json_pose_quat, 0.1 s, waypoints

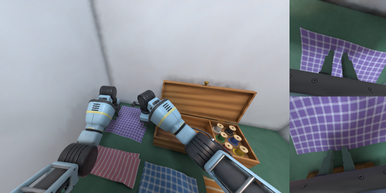R 569 -11 34, -1 -1 -100, 97 -25 -1, 20. L 620 197 38, 1 0 -100, 97 -26 1, 20. Base. Head 0 38. Camera 187 0 553, 79 0 -62, 0 -100 0
{"right": {"position": [0.569, -0.011, 0.034], "rotation": [0.001, 0.791, 0.612, -0.005], "gripper": 0.020}, "left": {"position": [0.620, 0.197, 0.038], "rotation": [0.003, 0.794, 0.608, 0.002], "gripper": 0.020}, "base": [0.000, 0.000, 0.000], "head": [-0.002, 0.663]}

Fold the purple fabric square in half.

{"right": {"position": [0.571, -0.013, 0.032], "rotation": [0.004, 0.791, 0.612, -0.004], "gripper": 0.046}, "left": {"position": [0.624, 0.199, 0.038], "rotation": [0.000, 0.794, 0.608, 0.002], "gripper": 0.046}, "head": [-0.004, 0.663]}
